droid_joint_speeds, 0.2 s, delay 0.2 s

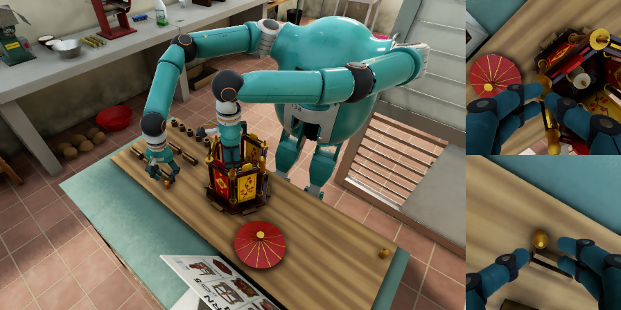R joints 94 58 -103 66 -75 66 -89, 577 -353 79, 2 -7 -100, 38 -92 7, 29, tips 0 -24 145, 12 22 147, -12 22 146. L joints 112 10 -75 41 -82 95 -88, 535 -91 254, -1 1 -100, -79 -61 0, 2, tips 0 10 145, 12 -9 146, -12 -9 147. Torso joints 475. Base. Camera 960 189 776, -60 -39 -70, -52 85 -2

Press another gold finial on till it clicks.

[-0.01, -0.02, 0.01, -0.04, 0.01, 0.01, -0.03, 0.77, 0.000, 0.000, 0.000, 0.000, 0.000, 0.000, 0.000, 0.000, 0.000, -0.06, -0.03, -0.03, -0.01, -0.03, -0.06, -0.01, 1.00, 0.000, -0.017, -0.010, 0.000, 0.006, -0.009, 0.000, 0.014, -0.010, -0.001, 0.000, 0.000, 0.00]
